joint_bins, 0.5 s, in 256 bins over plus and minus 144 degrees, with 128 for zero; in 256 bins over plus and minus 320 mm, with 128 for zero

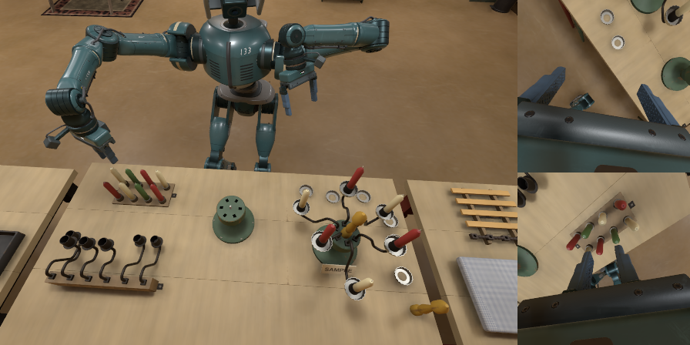R joints 120 30 -124 55 -60 89 36, 594 -298 250, 4 -1 -100, -33 -94 -1, 34. L joints 152 61 -114 132 -72 104 109, 328 287 310, 30 30 -91, 72 -69 1, 110. Torso joints 338. Base. Camera 982 225 846, -56 -7 -83, -14 99 1

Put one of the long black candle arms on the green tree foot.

128 128 128 128 128 128 128 78 128 128 128 128 128 128 128 255 128 170 101 140
